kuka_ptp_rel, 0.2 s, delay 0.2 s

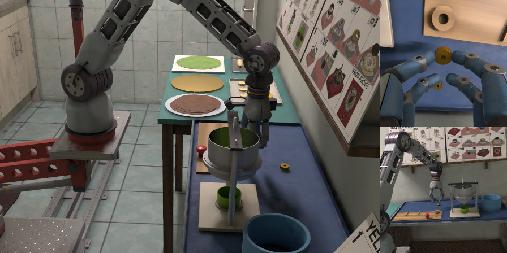R joints 25 31 95 4 56 -127, 836 -228 91, -1 7 -100, -17 98 7, 21, tips 19 -19 147, 18 18 146, -18 11 144, -18 -12 144. Torso joints 305. Camera 694 -1388 675, -3 91 -42, 100 4 2

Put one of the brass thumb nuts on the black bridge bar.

PTP_REL {A1 1.24, A2 -1.62, A3 -0.74, A4 0.72, A5 1.21, A6 -2.06}
GRIP(5.5)
SET_thumb({thumb_x 0.0, thumb_y 3.0, thumb_z -0.9})
SET_index({index_x 0.0, index_y -4.4, index_z -1.7})
SET_middle({middle_x 0.0, middle_y -2.6, middle_z -2.3})
SET_ring({ring_x 0.0, ring_y 2.6, ring_z -2.3})
